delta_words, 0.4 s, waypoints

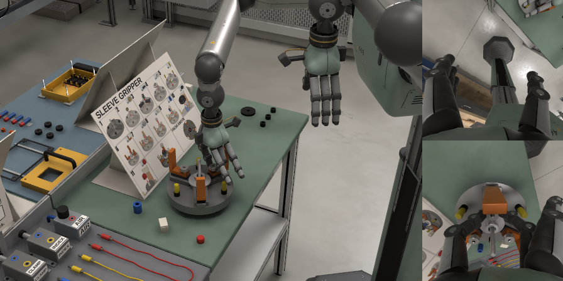R 1 1018 1285, 3 100 -3, 62 -4 -78, 19, tips 0 -20 144, 23 96 135, 0 17 146, -23 96 135. L 233 680 1090, 0 100 0, -14 0 99, 126, tips 0 76 145, 23 -74 147, 0 -74 147, -23 -74 147. Base. Camera 1119, 0 59 81, 100 1 0

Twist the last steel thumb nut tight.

R right 0 tipaway 1 cw 34 close 15t500503499i500498501m500495499r500498502 L near 1 tipaway 0 B500500500
